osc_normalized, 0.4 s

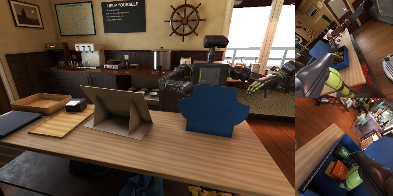R 564 -49 49, 11 0 -99, 1 100 0, 45, tips 15 15 124, 21 75 125, 4 75 125, -12 74 122, -27 71 109. L 393 271 190, 5 -20 -98, -24 95 -20, 96, tips 15 12 123, 21 -106 124, 4 -107 125, -13 -107 121, -28 -104 102. Base. Camera 1460 -116 518, -89 -29 -36, -30 95 -1

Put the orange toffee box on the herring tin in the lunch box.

[0.000, 0.004, -0.018, 0.000, 0.000, 0.000, 0.34, 0.007, -0.074, 0.011, 0.001, 0.042, 0.006, 0.003, 0.031, 0.006, -0.003, 0.022, 0.005, 0.000, 0.007, 0.000, 0.000, 0.000, 0.000, 0.000, 0.000, 0.000, -1.00, 0.000, 0.000, 0.000, 0.000, 0.000, 0.000, 0.000, 0.000, 0.000, 0.000, 0.000, 0.000, 0.000, 0.000, 0.000, 0.000, 0.000, 0.000]
